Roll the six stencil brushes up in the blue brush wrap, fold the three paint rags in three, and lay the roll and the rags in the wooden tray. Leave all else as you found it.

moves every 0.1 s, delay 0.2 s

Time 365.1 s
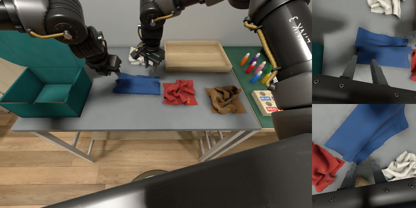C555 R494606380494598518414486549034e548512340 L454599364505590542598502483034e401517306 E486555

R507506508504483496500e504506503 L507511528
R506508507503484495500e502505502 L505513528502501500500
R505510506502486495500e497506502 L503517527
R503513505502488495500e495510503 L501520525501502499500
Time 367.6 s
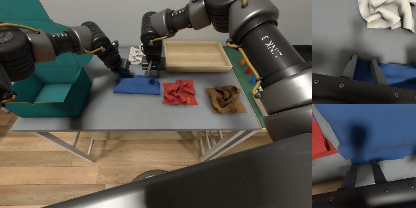C555 R498624386501597524400500506034e544527344 L457624393513589543596500471034e415540315 E486555

hold
hold
R500501500500500500497 L501501500500500500497
R499502500
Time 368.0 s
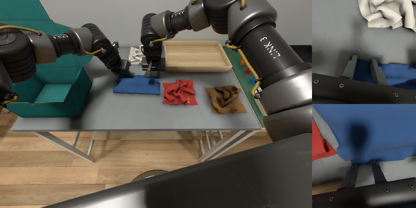C555 R497625387501597524400500506034e543527344 L457625393513589543596500471034e415541315 E486555

R499502500500500500497 L502501500
R498501500 L502501500500500500497
R498502500500500499497
L501501500500500500497
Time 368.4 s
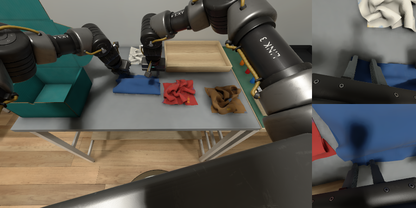C555 R497625387501597524400500506029e543527344 L457625393513589544596500471028e415541315 E486555

R499501500500500500497 L501501500
R499502500 L502501500500500500497
R499502500500500500497
R498501500 L502501500499500500497
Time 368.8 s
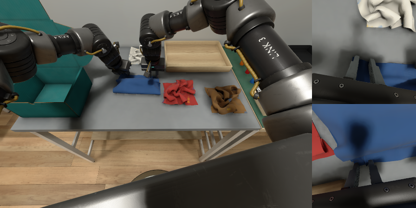C555 R497625387502597525400500506023e543527344 L458625393513589544596500471022e415541315 E486555

R498502500499500500497
R498502500 L501501500500500500497
R499501500500499500497 L502501499
R498502500 L502501499500500500497
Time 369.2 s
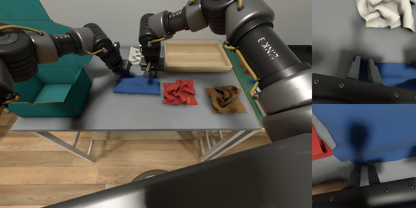C555 R496625387501597524400500506017e542528344 L458625393513589543596500471016e416541315 E486555

R498502500500500500497
L501501500500500499497
R499502500500500500497
R498502500 L501501500500500500497
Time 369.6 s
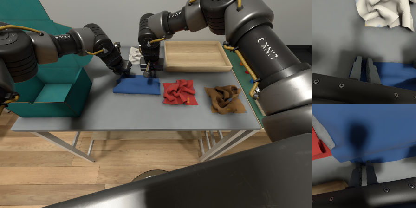C555 R495625387501597524400500506011e541528344 L459625392513589543596500471011e416541315 E486555

L502501500
R499502500 L502501500500500500497
R499502500
R498502500 L501501501
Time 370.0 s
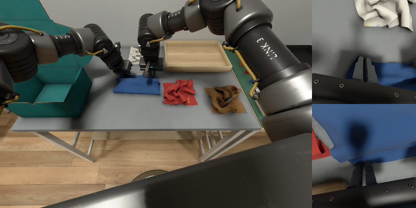C555 R495625387501597525400500506008e541528343 L459625392513589544596500471003e416541315 E486555

R498502500 L501501500
R498502500 L502501500
L502501500500500500508
R498502500
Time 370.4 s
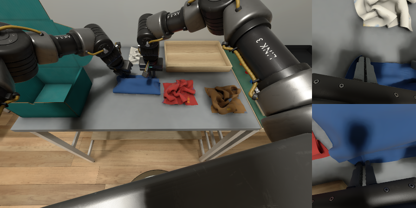C555 R494625387501597525400500506008e540528343 L460625392513589544596500471003e416541315 E486555

hold
hold
hold
hold
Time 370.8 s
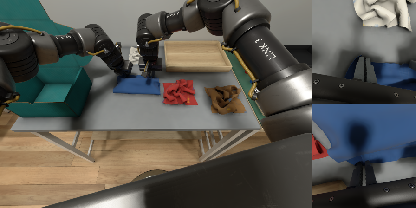C555 R494625387501597525400500506008e540528343 L460625392513589544596500471003e416541315 E486555

hold
R500502500499500500497 L500502500499500500505
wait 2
R500501500500500500497 L500500500
R500496498501501501500 L500496498500498501500
R500490497501501503500 L500490496500495501500
